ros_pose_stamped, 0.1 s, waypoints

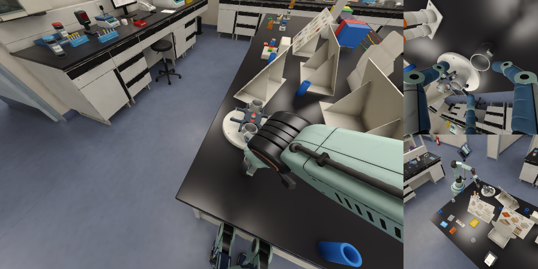R 328 150 151, 46 -8 -88, -29 93 -24, 88, tips 0 -52 147, 45 26 147, -45 26 147. Base. Head 23 53. Camera 56 239 549, 55 23 -80, 39 -92 0
pose: {position: {x: 0.3280, y: 0.1502, z: 0.1512}, orientation: {x: -0.171, y: 0.955, z: -0.085, w: 0.228}}
gripper: {position: 0.0881}
thumb: {thumb_x: 0.0000, thumb_y: -0.0521, thumb_z: 0.1466}
index: {index_x: 0.0450, index_y: 0.0260, index_z: 0.1468}
middle: {middle_x: -0.0452, middle_y: 0.0259, middle_z: 0.1468}
base: {forward: 0.0000, left: 0.0000, turn_left: 0.000}
head: {pan: 0.397, tilt: 0.929}

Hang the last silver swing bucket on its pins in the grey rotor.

pose: {position: {x: 0.3284, y: 0.1512, z: 0.1491}, orientation: {x: -0.151, y: 0.959, z: -0.091, w: 0.222}}
gripper: {position: 0.0824}
thumb: {thumb_x: 0.0000, thumb_y: -0.0471, thumb_z: 0.1465}
index: {index_x: 0.0410, index_y: 0.0240, index_z: 0.1468}
middle: {middle_x: -0.0412, middle_y: 0.0239, middle_z: 0.1468}
base: {forward: 0.0001, left: 0.0002, turn_left: 0.000}
